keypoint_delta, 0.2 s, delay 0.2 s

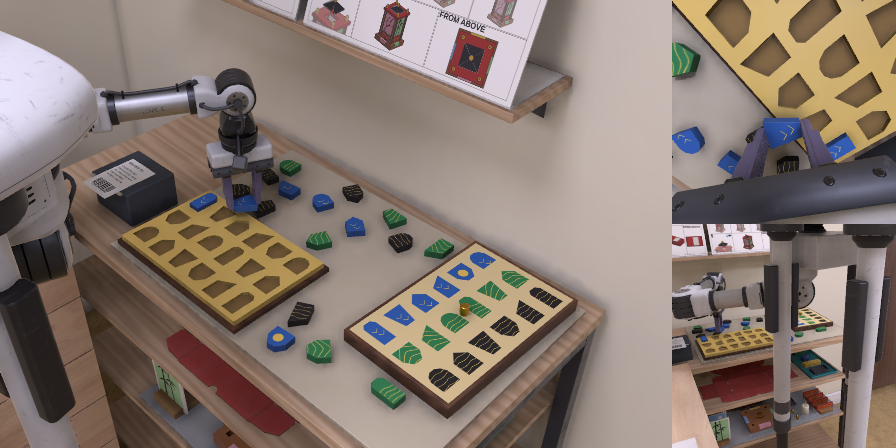R -168 857 1197, 0 100 0, -94 0 -34, 41. Base. Camera 1722, 0 61 79, 100 -1 0

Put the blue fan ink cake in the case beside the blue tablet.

R459502497480500517516499482 B500500500
